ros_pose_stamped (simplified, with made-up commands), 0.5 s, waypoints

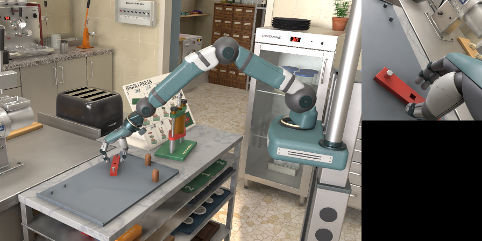R 704 254 43, 0 0 -100, 94 35 0, 38, tips 15 20 124, 24 73 125, 7 73 125. Base. Camera 110 1444 670, 26 -91 -33, -95 -29 6
pose: {position: {x: 0.7037, y: 0.2537, z: 0.0430}, orientation: {x: 0.572, y: 0.820, z: 0.001, w: 0.000}}
gripper: {position: 0.0377}
thumb: {thumb_x: 0.0151, thumb_y: 0.0204, thumb_z: 0.1241}
index: {index_x: 0.0243, index_y: 0.0730, index_z: 0.1251}
middle: {middle_x: 0.0066, middle_y: 0.0732, middle_z: 0.1254}
base: {forward: 0.0000, left: 0.0000, turn_left: 0.000}

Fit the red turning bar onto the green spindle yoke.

pose: {position: {x: 0.7025, y: 0.2539, z: 0.0241}, orientation: {x: 0.572, y: 0.820, z: 0.001, w: 0.000}}
gripper: {position: 0.0380}
thumb: {thumb_x: 0.0152, thumb_y: 0.0201, thumb_z: 0.1242}
index: {index_x: 0.0242, index_y: 0.0731, index_z: 0.1251}
middle: {middle_x: 0.0066, middle_y: 0.0733, middle_z: 0.1254}
